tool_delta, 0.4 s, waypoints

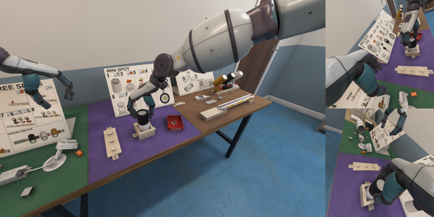R -97 338 455, 1 100 -1, -99 1 15, 49, tips 21 22 153, 33 92 154, 9 92 154. L -409 226 400, 1 100 -1, -43 0 -90, 55, tips 22 -20 153, 33 -95 155, 9 -95 155. Base. Camera 1261, 0 56 83, 100 0 0

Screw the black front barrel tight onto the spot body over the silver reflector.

R499500500499500500485t503519497i499490499m500491498 L500499500500500500500t500500500i500500500m500499500 B500500500
